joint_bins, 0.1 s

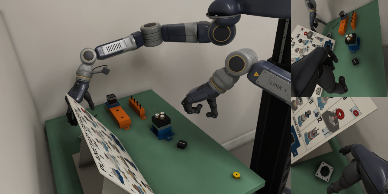R joints 59 86 -95 42 119 -56 -49, 613 -488 117, 0 0 -100, 92 38 0, 96, tips 15 -12 123, 23 105 124, 7 106 126, -10 40 66, -21 39 59. L joints 16 70 -74 107 65 -74 15, 377 -88 171, 0 0 -100, -35 94 0, 27, tips 16 -18 107, 16 -76 108, 6 -44 74, -10 -40 66, -22 -39 60. Torso joints 559. Base. Camera 907 314 607, -54 -70 -47, -76 65 -9

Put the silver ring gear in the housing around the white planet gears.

126 122 129 124 126 131 124 213 128 128 128 128 128 128 128 126 128 128 128 128 128 128 128 128 128 128 128 128 128 128 72 128 128 128 128 128 128 128 128 128 128 128 128 128 128 128 128 128 128 128
